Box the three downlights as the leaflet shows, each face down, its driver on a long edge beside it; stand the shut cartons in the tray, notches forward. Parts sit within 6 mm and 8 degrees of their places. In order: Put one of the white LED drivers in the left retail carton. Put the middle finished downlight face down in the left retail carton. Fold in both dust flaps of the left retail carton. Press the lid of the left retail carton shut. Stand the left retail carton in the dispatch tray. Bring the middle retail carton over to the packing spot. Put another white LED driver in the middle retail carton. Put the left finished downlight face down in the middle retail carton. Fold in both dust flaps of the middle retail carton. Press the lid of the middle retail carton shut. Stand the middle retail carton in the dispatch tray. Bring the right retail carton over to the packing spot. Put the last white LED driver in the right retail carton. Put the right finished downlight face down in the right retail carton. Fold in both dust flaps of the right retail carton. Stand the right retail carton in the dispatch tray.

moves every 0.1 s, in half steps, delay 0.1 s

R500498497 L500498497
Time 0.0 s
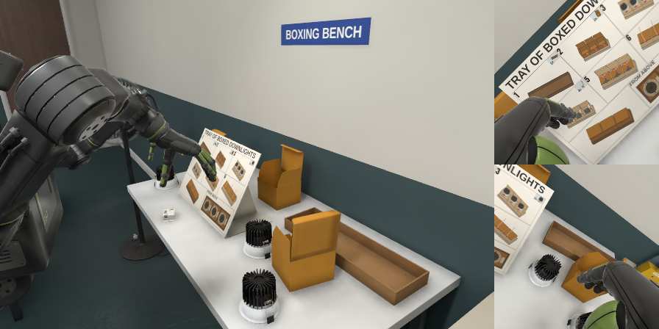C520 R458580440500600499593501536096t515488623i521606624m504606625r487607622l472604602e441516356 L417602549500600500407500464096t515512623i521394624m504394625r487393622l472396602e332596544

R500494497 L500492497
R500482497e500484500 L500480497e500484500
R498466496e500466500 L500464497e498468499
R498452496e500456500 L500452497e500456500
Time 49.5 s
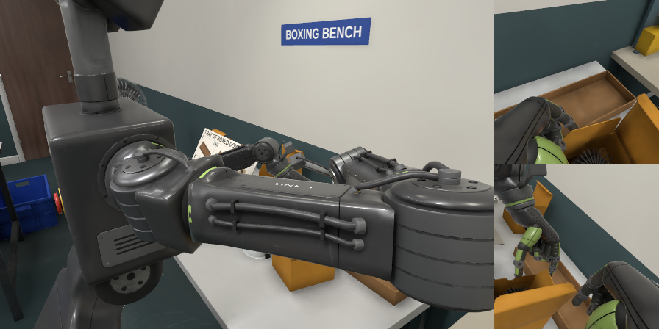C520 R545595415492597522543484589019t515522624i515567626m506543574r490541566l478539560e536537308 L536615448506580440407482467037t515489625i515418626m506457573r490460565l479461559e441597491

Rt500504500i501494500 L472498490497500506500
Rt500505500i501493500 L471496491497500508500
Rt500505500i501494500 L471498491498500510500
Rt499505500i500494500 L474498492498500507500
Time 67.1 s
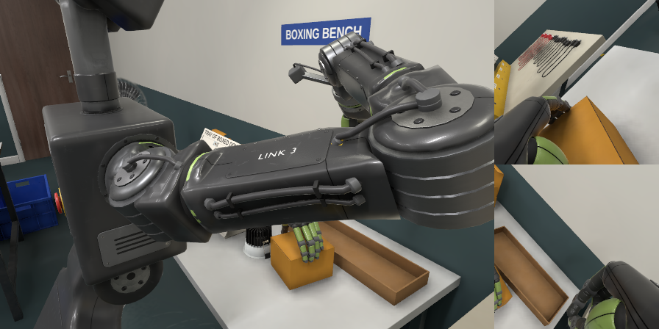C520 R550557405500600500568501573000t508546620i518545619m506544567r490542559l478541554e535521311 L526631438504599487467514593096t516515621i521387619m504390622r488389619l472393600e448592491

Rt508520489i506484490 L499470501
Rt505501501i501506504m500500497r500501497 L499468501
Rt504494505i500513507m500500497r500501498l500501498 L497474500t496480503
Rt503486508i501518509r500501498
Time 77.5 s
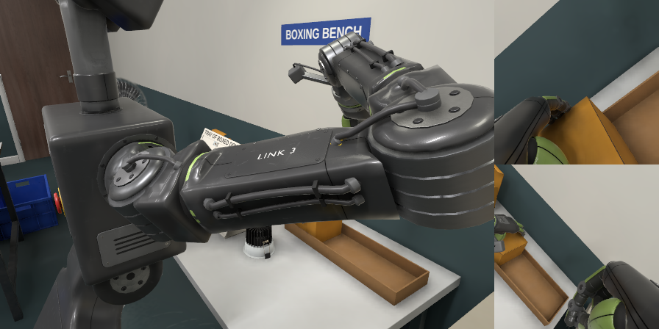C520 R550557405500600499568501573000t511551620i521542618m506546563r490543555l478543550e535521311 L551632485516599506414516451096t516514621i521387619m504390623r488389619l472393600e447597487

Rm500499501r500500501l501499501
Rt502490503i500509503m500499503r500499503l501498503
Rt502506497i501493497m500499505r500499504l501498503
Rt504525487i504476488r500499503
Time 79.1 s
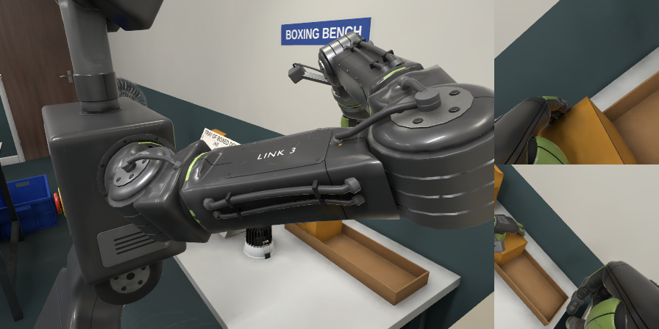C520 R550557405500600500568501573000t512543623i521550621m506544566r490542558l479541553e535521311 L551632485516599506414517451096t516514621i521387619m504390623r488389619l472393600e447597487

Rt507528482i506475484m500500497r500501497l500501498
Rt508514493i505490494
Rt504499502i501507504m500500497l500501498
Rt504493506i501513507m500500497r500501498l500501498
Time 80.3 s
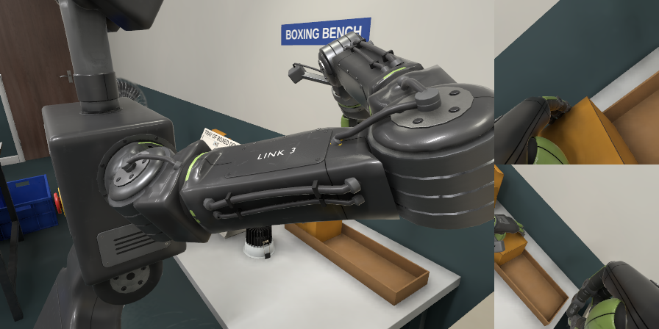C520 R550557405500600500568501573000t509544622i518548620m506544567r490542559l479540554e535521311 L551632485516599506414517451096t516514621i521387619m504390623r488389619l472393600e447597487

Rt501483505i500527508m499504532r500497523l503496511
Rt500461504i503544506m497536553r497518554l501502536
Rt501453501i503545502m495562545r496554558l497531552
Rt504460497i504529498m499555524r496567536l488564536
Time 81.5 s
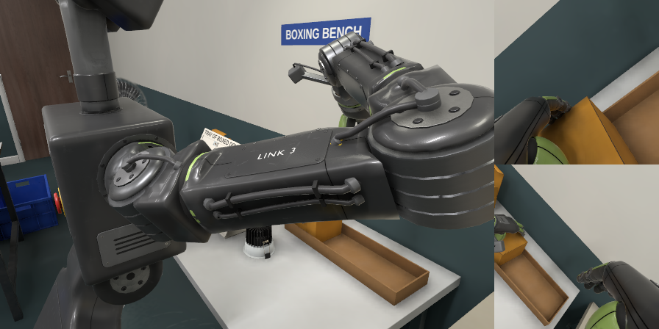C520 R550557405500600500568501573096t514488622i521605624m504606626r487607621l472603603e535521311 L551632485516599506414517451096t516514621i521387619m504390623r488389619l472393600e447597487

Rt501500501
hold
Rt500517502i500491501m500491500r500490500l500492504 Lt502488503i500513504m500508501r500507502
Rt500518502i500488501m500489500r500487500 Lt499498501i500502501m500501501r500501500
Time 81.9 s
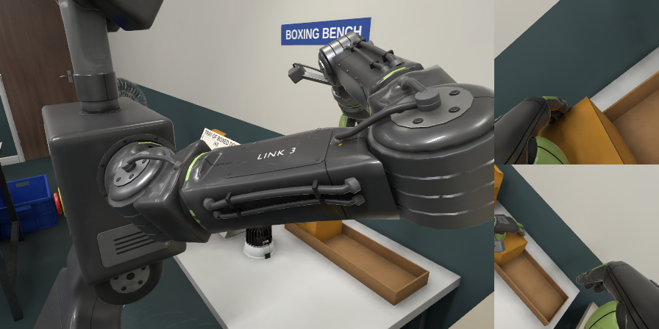C520 R550557405500600500568501573096t515488623i521604625m504606626r487607621l472604602e535521311 L551632485516599506414517451096t516514621i521387619m504390623r488389619l472393600e447597487

R497500503t500515501i500488500m500489500r500488500l500492504 Lt499502499i500498499m500498499r500498499l500498499
R497502506500498500500t500510500i500491500m500489500r500488500l500494503 L497498500t499503498i500497498m500497498r500497498l500496497
R498512515500494500500t500512500i500490500m500489500r500487500l501493503 L497496500t500506496i500493494m500492493r500496497l500492493e501494504
R500530533501484499500t500512500i500489500m500489500r500488500l501490502 L497492500t500517489i500486488m500482485r500485488l498485485
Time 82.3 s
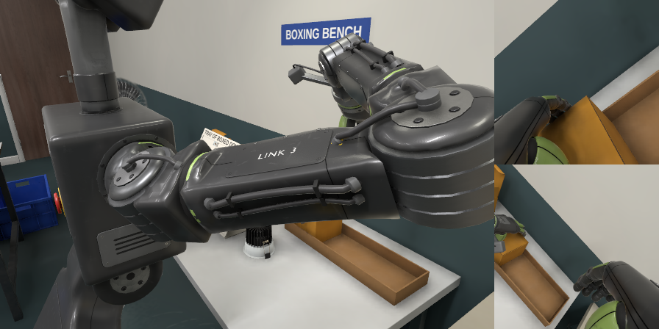C520 R550559406499600499566501575062t515510625i521587626m504588626r488587621l472592608e535521312 L551632485515599506414516451096t517519619i521382616m504385620r488385617l472390598e447596487

R503548554503474497500t500511500i500490500m500488500r500488500l500489501 L496486501t497519484m500485487
R503564572504462496500t500509500i500489500m500488500r500488500l500489500 L496478501t497511490i500493494r500491492
R503576584506450497500t500503500i500493500r500494500l500492500 L494464500t499503495m500498498r500495496
R504580585506444497500t501508498i500494499m500497499r500495500l500492500e530536560 L492446500
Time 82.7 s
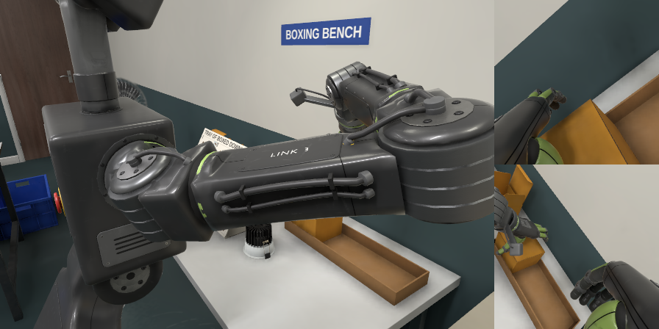C520 R551570419501600501548498588039t515521625i521575626m504575626r488573622l473579609e539524319 L550628485516599506414517451096t514536606i521370606m504370608r488372606l470377586e447596488

R506580584509438498500t500501500i500496500m500497500l500499500e528542567 L480432505499502501500t501500500
R507578585511436498500t500510498i500493499m500496499l500496500 L457428509497504503500
R506578587510438499500t499499501i500498500m500498500r500499500l500498500 L431430516498506504500
R506580587510440499500t500509498i500495499m500497499l500497500 L410432525498510504500
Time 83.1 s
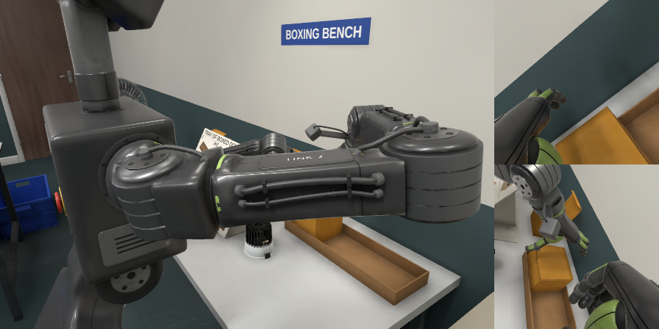C520 R554590440499600507497493600026t515528624i521567625m504570625r488570621l473573609e547538338 L542612487514599505413515453096t515536606i521370606m504370608r488369605l470377585e443591495

R506580587508444500500t500496500i500502500m500499500 L398436536498514507500
R506576581507452499500t500497500 L397438544497518511500e426460559
R505566571506462500500 L400438550497520511500e422452557
R502548550506474500500 L404434555497522511500
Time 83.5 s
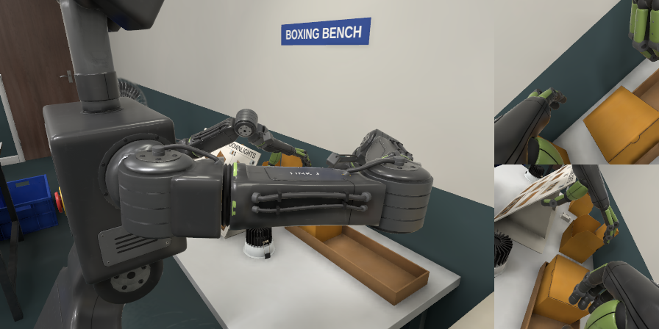C520 R555607458494599511462488592029t515525624i521569625m504570625r488570621l472572609e546555361 L520599496509600502407509464096t515536606i521370606m504370608r488369605l470376585e426584507

R500526530504486499500 L409434555497522511500
R501508510501494499500 L415432555498518510500
L430438547498514510500
R500498494 L450452534498510507500
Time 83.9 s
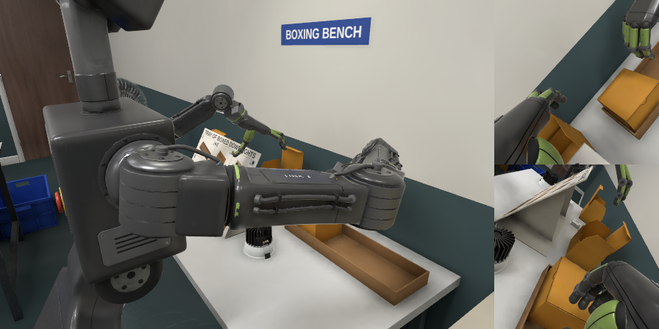C520 R555611462493599512455487588029t515525624i521569625m504570625r488570621l472572609e544558368 L502586509502600500403502477096t515536606i521370606m504370608r488369605l470376585e412573514

L472472520500506503500
L488486508
L496494501
hold
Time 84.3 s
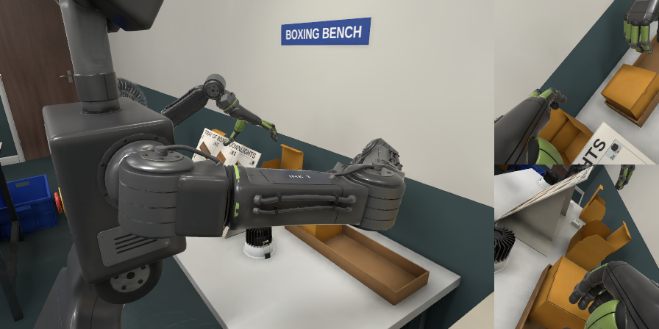C520 R555611462493599512455487589029t515525624i521569625m504570625r488570621l472572609e544558368 L498582512501600500402500479096t515536606i521370606m504370608r488369605l470376585e409571515

hold
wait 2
R500498494 L500498494
L502498493
hold
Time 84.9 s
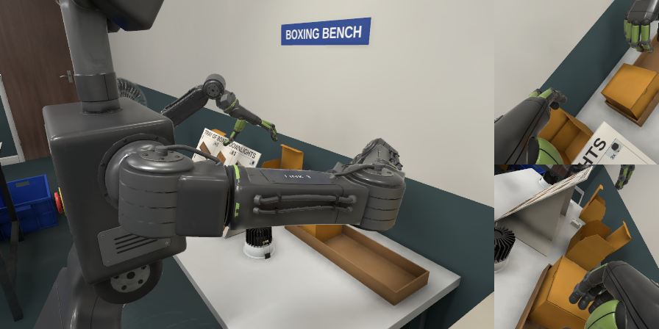C520 R555611462493599512456487589029t515525624i521569625m504570625r488570621l472572609e544558367 L498582511500600500402500479096t515536606i521370606m504370608r488369605l470376585e409571515

hold
hold
B501502502
B506509510
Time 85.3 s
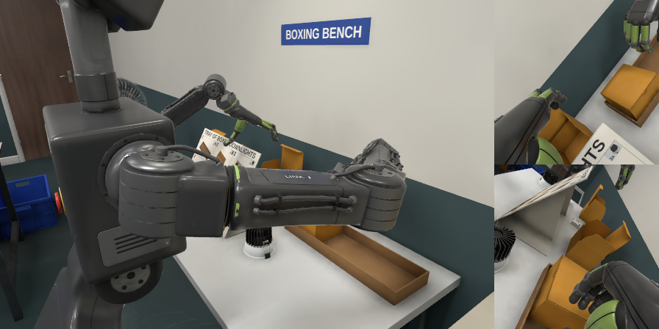C520 R555611462493599512455487589029t515525624i521569625m504570625r488570621l472572609e544558368 L499582511500600500402500479096t515536606i521370606m504370608r488369605l470376585e409571516

R499498499 B514521523
B522533537
B527543548
B530548553
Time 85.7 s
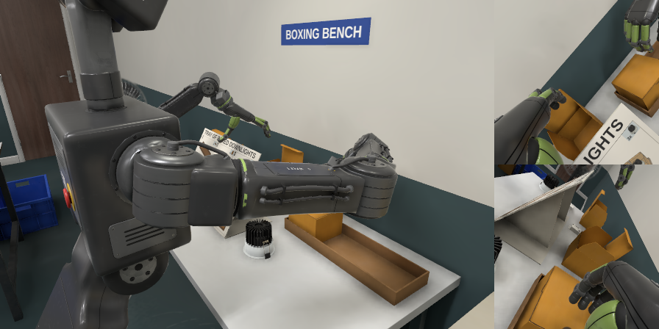C520 R549611483492599512448486584029t515525624i521569625m504570625r488570621l472572609e545558396 L489582528500600501404500471096t515536606i521370606m504370608r488369605l470376585e396571528

B529547552
L496494491500500500500 B526542547
R501492486 L500490484 B521534538
B514522525
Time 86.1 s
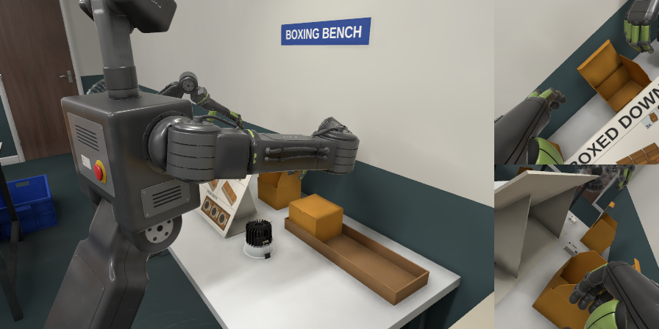C520 R532611525491599509436487576029t515525624i521569625m504570625r488570621l472572609e543558433 L465583561500600499410500457096t515536606i521370606m504370608r488369605l470376585e376571544

B506509510
hold
hold
hold
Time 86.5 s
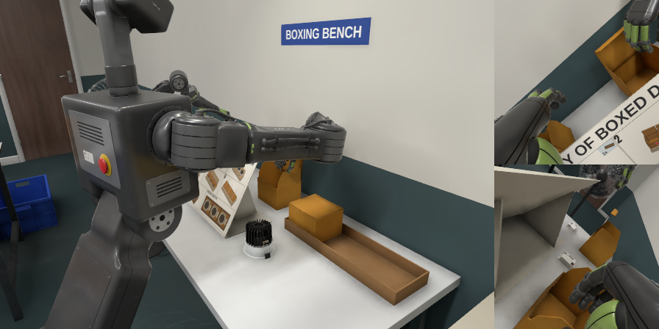C520 R528611532491599509434487574029t515525624i521569625m504570625r488570621l472572609e542558437 L460582565500600500411500454096t515536606i521370606m504370608r488369605l470376585e373571546

hold
hold
hold
hold
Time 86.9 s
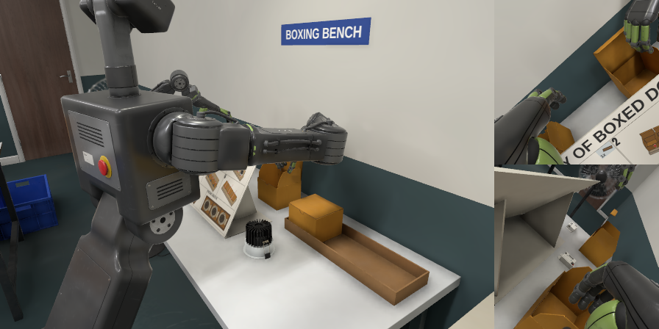C520 R528611532491599509434487574029t515525624i521569625m504570625r488570621l472572609e542558438 L460582565500600499411500454096t515536606i521370606m504370608r488369605l470376585e373571546

L501496493
hold
R499500498
R499508498
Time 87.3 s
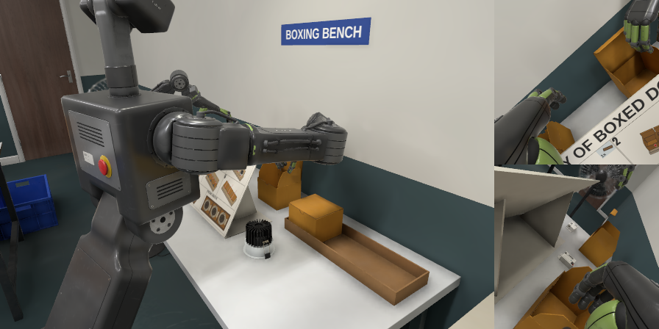C520 R529611532491599510434487574029t515525624i521569625m504570625r488570621l472572609e542558438 L461582565500600500411500454096t515536606i521370606m504370608r488369605l470376585e373571546

R501520497
R502538495
R502552495502500499500
R503562496
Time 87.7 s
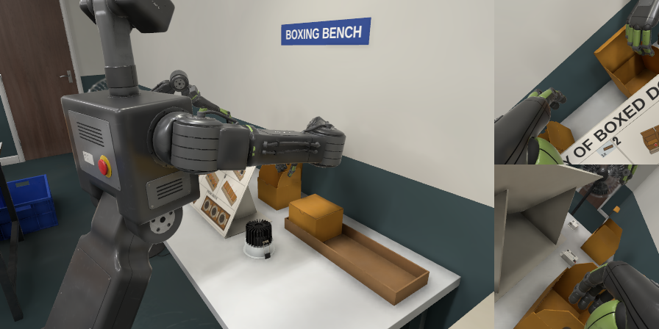C520 R529616532491599509434487574029t515525624i521569625m504570625r488570621l472572609e541561438 L460582565500600500411500454096t515536606i521370606m504370608r488369605l470376585e373571546

R501562497
R498554496
R500540496
R499524498
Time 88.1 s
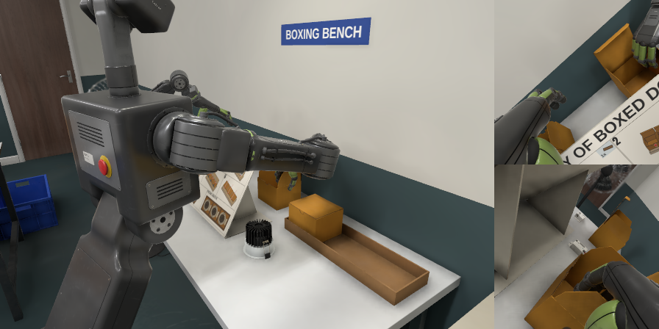C520 R529629532491599510434486574029t515525624i521569625m504570625r488570621l472572609e538569440 L460582565500600500411500454096t515536606i521370606m504370608r488369605l470376585e373571546

R499510498
hold
R500500496
hold
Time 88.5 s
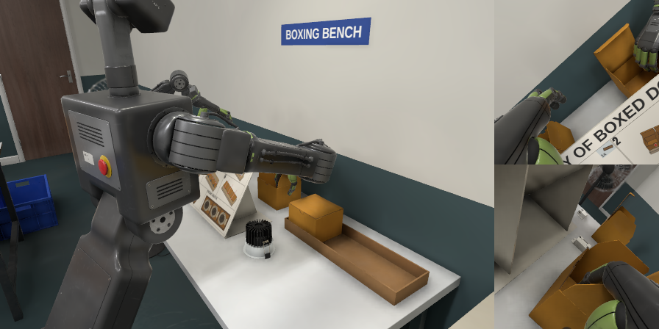C520 R529633532491599510434486574029t515525624i521569625m504570625r488570621l472572609e537571440 L460582565500600500411500454096t515536606i521370606m504370608r488369605l470376585e373571546

hold
R501498497
Rt500503500i500496500m500496500r500495500l500495500
hold
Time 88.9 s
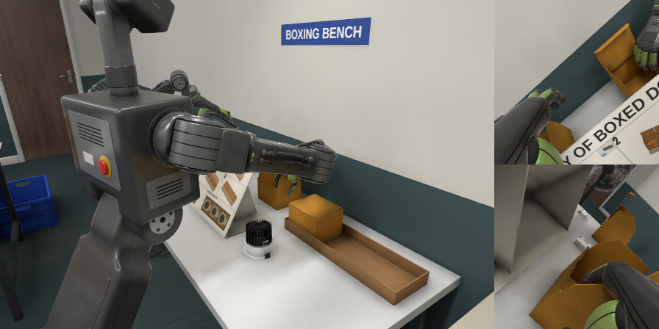C520 R529633532491599510434487574029t515525624i521569625m504570625r488570621l472572609e537571440 L460582565500600500411500454096t515536606i521370606m504370608r488369605l470376585e373571546

Rt500503500i500496500m500496500r500495500l500495500
Rt500503500i500496500m500496500r500495500l500494500
Ri500496500m500496500r500495500l500494500
Rt500503500i500496500m500496500r500495500l500494500
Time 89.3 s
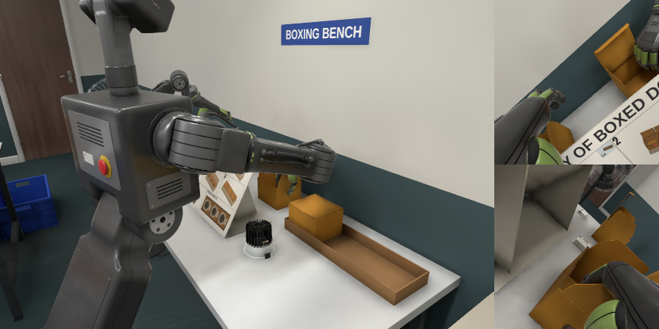C520 R529633532491599510434486574021t515528624i521564625m504565625r488564622l472566610e537571440 L460582565500600500411500454096t515536606i521370606m504370608r488369605l470376585e373571546

Rt500503500i500496500m500496500r500495500l500494500
Rt500503500i500496500m500496500r500495500l500494500
Rt500503500i500496500m500496500r500495500l500494500
Rt500503500i500496500m500496500r500495500l500495500
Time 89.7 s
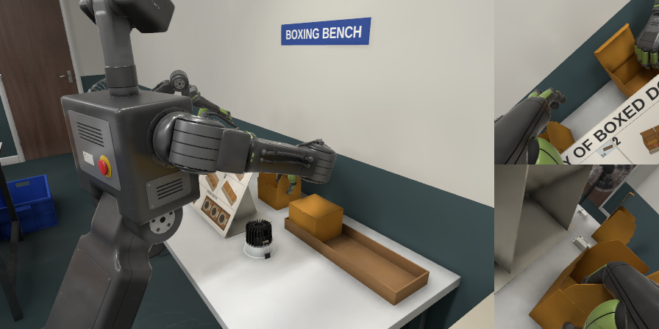C520 R529633532491599510434486574012t515532624i521559625m504559625r488557622l472557610e537571440 L460582565500600500411500454096t515536606i521370606m504370608r488369605l470376585e373571546

Rt500504500i500495500m500495500r500495500
Rt500504500i500495500m500495500
Rt500504500i500501500m500495500
Rt500504500i500502500
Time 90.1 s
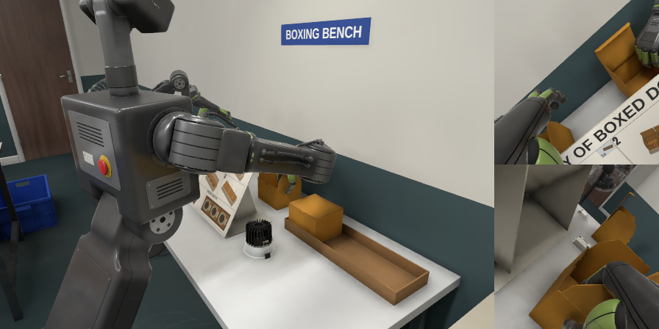C520 R529633532491599510434486574002t515536624i521554626m504553625r488551622l472553610e537571440 L460582565500600500411500454096t515536606i521370606m504370608r488369605l470376585e373571546

Rt500504500
Rt500505499i500495499m500498499r500497500l501497500
Rt502517493i499488496m500494497
Rt503528486i498482493m500491495
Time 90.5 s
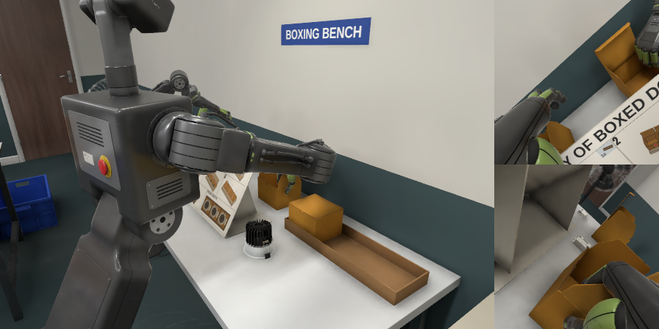C520 R529633532491599510434486574000t515539624i521556626m504552626r487550622l472552610e537571440 L460582565500600500411500454096t515536606i521370606m504370608r488369605l470376585e373571546

Rt504531483i498482491m501490494r501495497
R500492496t504531484i500481491m501489494r501494497l500499500e502492504
R498484496t504530484r501496498e504488503
R499468498t502530484e506484499
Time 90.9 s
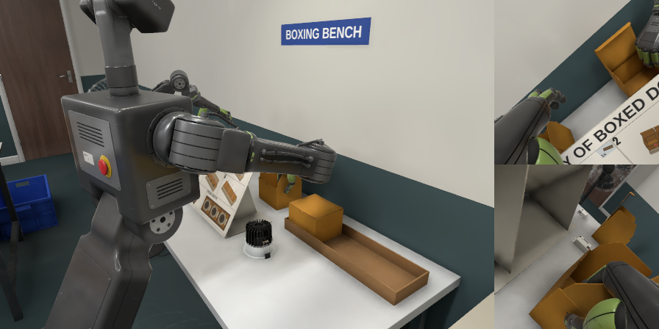C520 R529633532491599510434487574000t517541623i522554625m505551625r488548621l473550610e537570440 L460582565500600500411500454096t515536606i521370606m504370608r488369605l470376585e373571546

R500456496i500480491e511480499
R504440487501498502500e518472486
R511432472e526468471
R521430449e536464448
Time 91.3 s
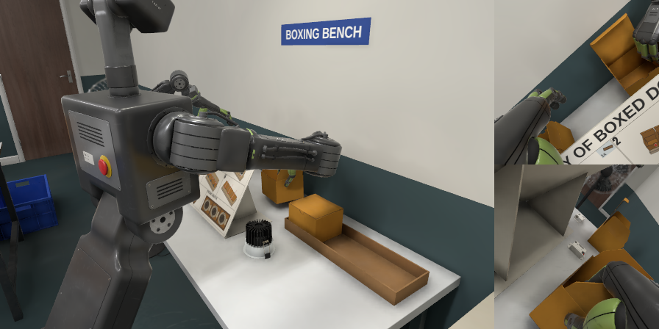C520 R530622530490599510433486573000t516542623i520554626m504550625r488547621l473549610e542563436 L460582565500600500411500454096t515536606i521370606m504370608r488369605l470376585e373571546

R530430426
R534434413i499479490r500499500
R535438406
R534444400
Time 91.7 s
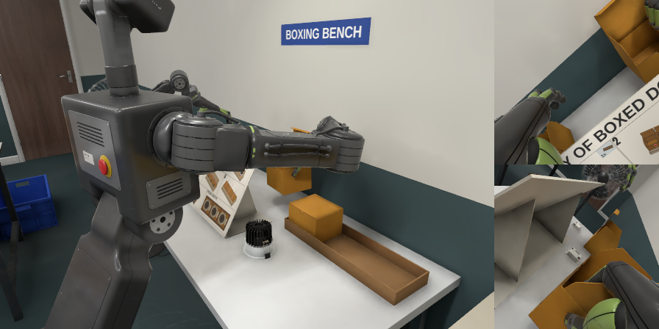C520 R536608514491599510433486573000t517542623i521554626m504550625r488547621l473549610e550556417 L461582565500600500411500454096t515536606i521370606m504370608r488369605l470376585e373571546

R531450397500496500500t501529484r500497499e518474408
R529456393500490500500e511474411
R527462390498484501500
R523470387498476501500
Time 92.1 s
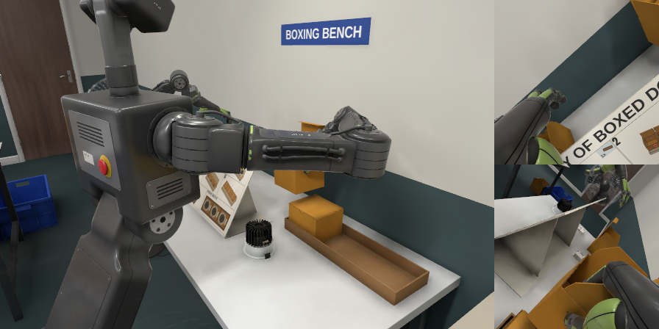C520 R543598492491599510430486570000t517541623i521554626m504550625r487547622l473549610e553551397 L461582565500600500411500454096t515536606i521370606m504370608r488369605l470376585e373571546

R521478386500466500500
R518488385500458500500
R513496384498452501500t501529485r501496498
R507506386498446501500e493498465
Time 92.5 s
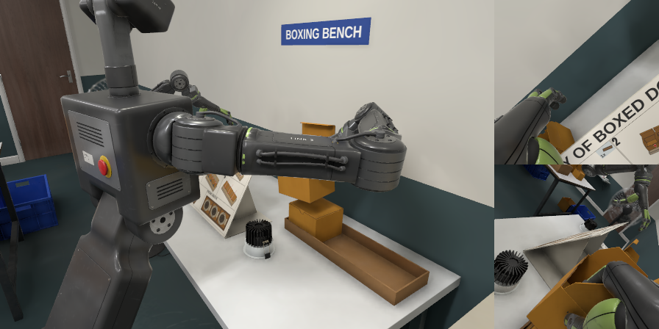C520 R547594467489599508414486550000t517541623i521554626m504550625r487547622l473549610e551551383 L461582565500600500411500454096t515536606i521370606m504370608r488369605l470376585e373571546

R504514388498440501500e494494470
R499524393498434501500
R497532401498430501500
R493540411498428501500
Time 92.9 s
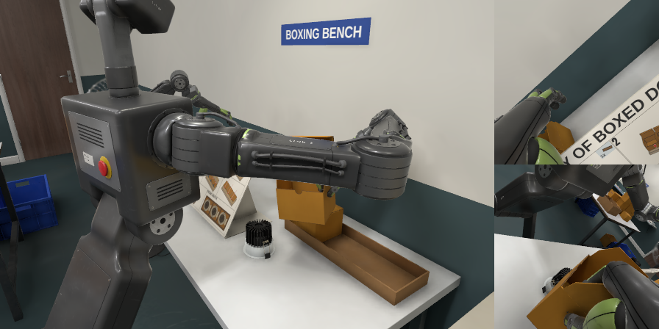C520 R547598443486599501401486507000t517541623i521554626m504550625r487547621l473549610e550551377 L461582565500600500411500454096t515536606i521370606m504370608r488369605l470376585e373571546

R488544423498428501500
R483548437498428501500t500529485
R481550449500430500500
R480552470500432500500e505512522
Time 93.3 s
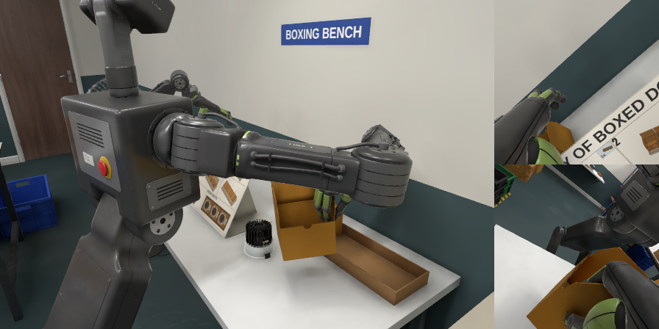C520 R545608427487599494412486456000t516541623i521554626m504550625r487547621l473549610e549554376 L461582565500600500411500454096t515536606i521370606m504370608r488369605l470376585e373571546

R478548489498438501500e508506534
R481536503497452499500e509500536
R487522509499468498500e507496528
R494510505500486500500e505494518
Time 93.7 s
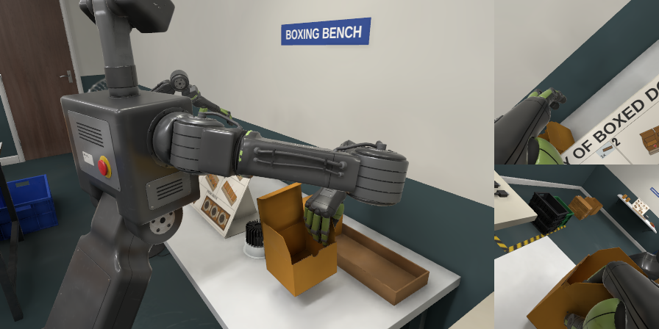C520 R541617425491599489437485424000t516541623i521554626m504550625r487547621l473549610e551554383 L461582565500600500411500454096t515536606i521370606m504370608r488369605l470376585e373571546

Re502498508
Rt499528485
hold
hold
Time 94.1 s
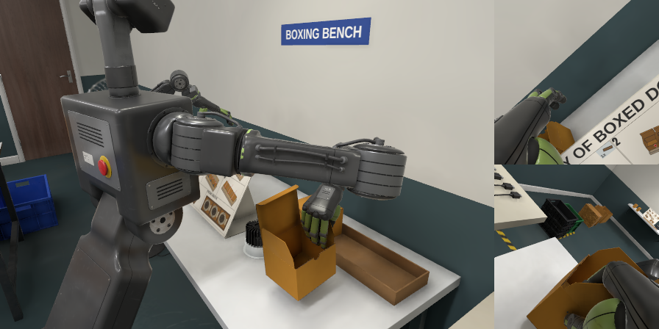C520 R541618426491599488440485422000t516541623i521554626m504550625r487547621l473549610e551554383 L461582565500600500411500454096t515536606i521370606m504370608r488369605l470376585e373571546

hold
R497498499
R496498502
hold
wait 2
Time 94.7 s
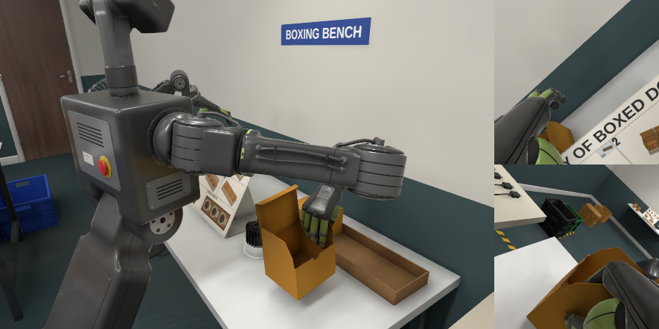C520 R541618426491599489440485422000t516541623i521554626m504550625r487547621l473549610e551554384 L461582565500600500411500454096t515536606i521370606m504370608r488369605l470376585e373571546

R497506499497494504500
R497514499493488508500e504504525
R497526499492486511500e506502538
R498536501492488511500t498528486e505504540
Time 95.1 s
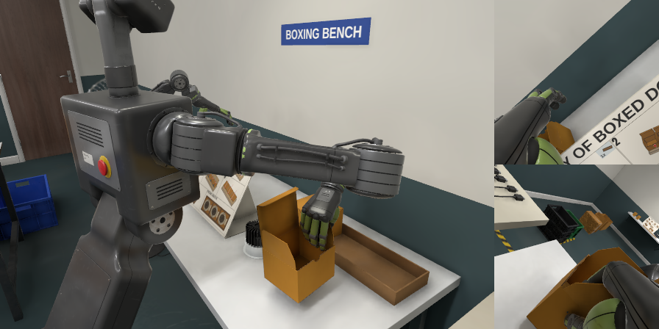C520 R541621426487598485445480419000t516541623i521554626m504550625r487547621l473549610e552555386 L461582565500600500411500454096t515536606i521370606m504370608r488369605l470376585e373571546

R497544499e503506532
R499544498498496501500e501508524
R499536498
R499526498
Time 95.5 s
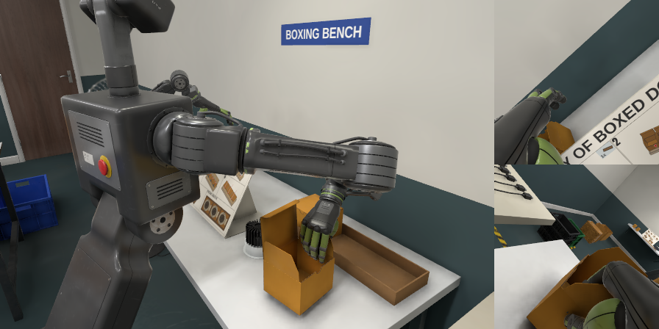C520 R540630426484597481450475417000t516541623i521554626m504550625r487547621l473549610e552556393 L461582565500600500411500454096t515536606i521370606m504370608r488369605l470376585e373571546

R499516498
R497508499
R497506499
hold
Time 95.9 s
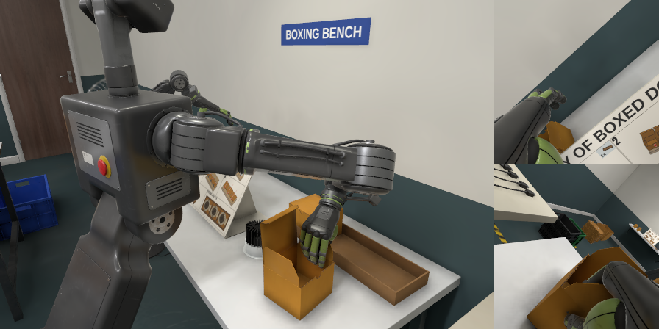C520 R540633426485597481450476417000t516541623i521554626m504550625r487547621l473549610e552557394 L460582565500600500411500454096t515536606i521370606m504370608r488369605l470376585e373571546

hold
Lt500500501i499501502m500501501
Lt500496505i498506507m499515506r499509505l499500500
Lt502489511i495515513m500558502r499544510l501518514
Lt500482513i495519513m501578478r501580488l505560516
Lt502481511i496519510m503563462r503575464l509580488
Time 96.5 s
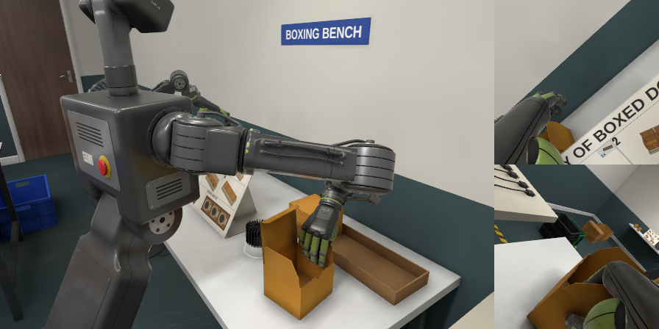C520 R540633426485597481450476417000t516541623i521554626m504550625r487547621l473549610e552557394 L460582565500600500411500454096t516529614i518379616m504410614r487399614l470388596e373571546

Lr502542457l507560460
Lt500493503l504524460
Lt498498501i500501501m500502494l500502482
Rt497528486i498478489r502495498 Lm500501497r500500497l501500495
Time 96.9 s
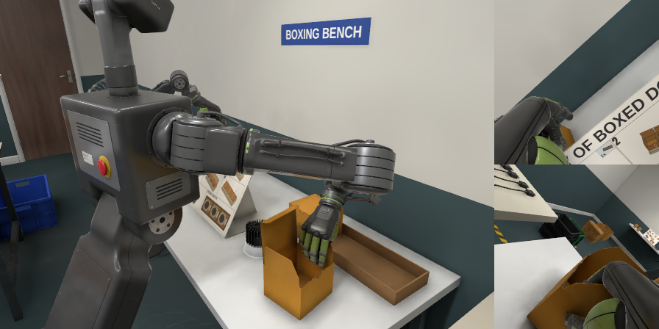C520 R540633426485597481450476417000t516541623i521554626m504550625r487547621l473549610e552557394 L460582565500600500411500454073t517513623i515394623m506456577r490459571l478461563e373571546

Lr500500498
Lr500500498
Rt498514494i500489495m500495497r500498499 Lr500500498l500500499
Rt501500500i501500500m500499500r499500500 Lr500500498l500500499
Rt500498500i500502500m500502500r499502500l500502500
